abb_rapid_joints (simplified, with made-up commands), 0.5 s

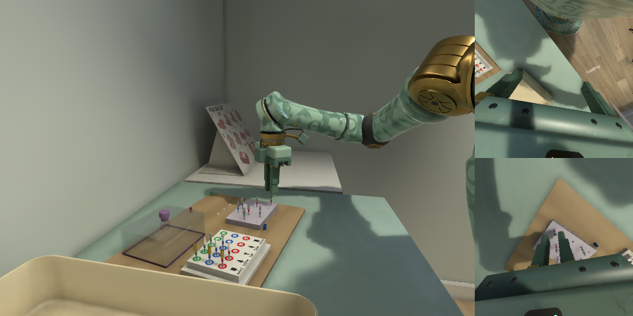R joints -38 49 61 116 117 -131 38, 233 -573 72, 0 0 -100, 0 100 0, 17. L joints 134 13 -81 119 -89 107 -106, 285 1 319, 0 0 -100, 0 100 0, 110. Torso joints 252. Base. Camera 611 65 335, -39 -89 -24, -92 40 0
T_ROB_R: MoveAbsJ [-38.1,49.4,61.1,116.3,116.6,-131.0,37.5], v10, fine, tool0;
T_ROB_R: g_MoveTo 17.1;
T_ROB_L: MoveAbsJ [133.7,12.9,-81.0,118.9,-88.6,106.7,-106.0], v10, fine, tool0;
T_ROB_L: g_MoveTo 110.0;
Set_torso [252.3];
Set_base [0.0,0.0,0.0];

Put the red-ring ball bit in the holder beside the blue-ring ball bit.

T_ROB_R: MoveAbsJ [-35.5,47.5,57.6,115.4,112.2,-129.6,35.3], v40, fine, tool0;
T_ROB_L: MoveAbsJ [133.8,12.9,-81.0,118.8,-88.6,106.8,-106.0], v10, fine, tool0;
Set_base [0.0,0.1,0.0];
